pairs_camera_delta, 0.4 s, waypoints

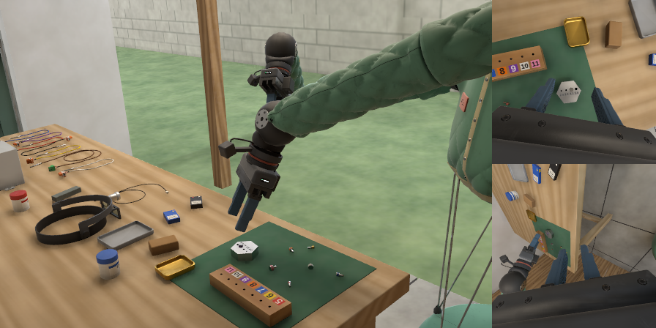R 67 -113 1347, -13 94 -30, 44 33 84, 24. L -16 108 1063, -37 90 24, -22 -34 91, 64. Camera 568, -7 -93 -36

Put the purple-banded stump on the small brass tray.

R: position x=+0 y=+0 z=+0 rotation rx=+0.1 ry=-0.1 rz=+0.2 | L: position x=+2 y=+29 z=+11 grip=-40
